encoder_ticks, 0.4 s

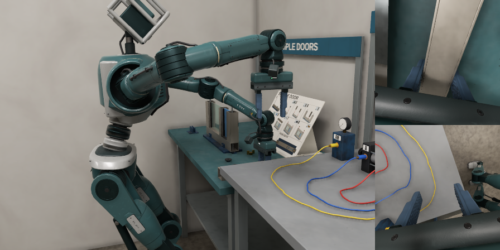R joints 125 64 -114 89 -75 98 -67, 459 -401 332, 0 0 -100, -100 0 0, 59. L joints 78 -6 -112 41 -81 67 60, 550 -17 23, 0 0 -100, -21 98 0, 44. Torso joints 397. Base. Camera 152 -1419 546, 6 97 -22, 100 -7 -4
3470,2775,751,3063,1191,3166,1291,59,2941,1976,769,2514,1122,2814,2731,44,397,0,0,2048

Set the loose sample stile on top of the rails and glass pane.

3471,2775,751,3065,1191,3166,1292,59,3040,2082,783,2726,1123,2846,2734,34,397,0,0,2048
